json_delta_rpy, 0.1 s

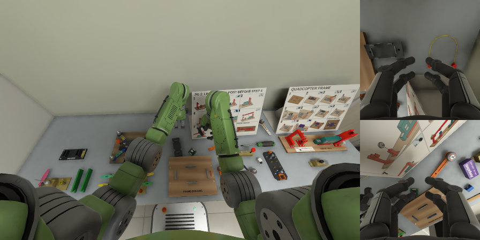R 464 -162 124, 0 0 -100, -59 -81 0, 21, tips 18 -19 146, 18 19 147, -18 19 147, -18 -19 146. L 553 -10 92, -1 1 -100, 100 4 -1, 21, tips 18 19 146, 18 -18 146, -18 -18 146, -18 18 146. Base. Head -2 54. Camera 107 -3 744, 59 -2 -81, -3 -100 0

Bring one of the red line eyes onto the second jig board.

{"right": {"position": {"x": 0.0, "y": -0.3, "z": 0.0}}, "left": {"position": {"x": 9.2, "y": -4.7, "z": -14.9}}}
